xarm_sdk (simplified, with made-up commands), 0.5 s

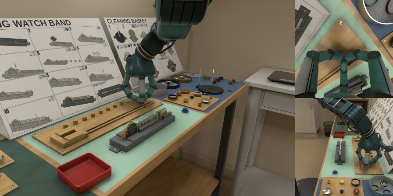R 304 -487 12, 0 0 -100, -100 10 0, 8, tips 0 -12 136, 11 6 136, -11 6 137. Base. Camera 88 206 295, 25 -90 -35, -96 -28 3
arm.set_servo_cartesian([303.9, -486.7, 12.4, 180.0, 0.1, -95.5])
arm.set_gripper_position(48)
arm.move_thumb(0.0, -12.5, 136.4)
arm.move_index(10.6, 6.1, 136.1)
arm.move_middle(-11.1, 6.4, 136.9)
base.move(0.0, 0.0, 0.0)

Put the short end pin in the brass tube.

arm.set_servo_cartesian([303.9, -486.5, 6.3, 180.0, 0.1, -95.6])
arm.set_gripper_position(51)
arm.move_index(10.2, 6.5, 136.2)
arm.move_middle(-10.4, 5.8, 137.0)
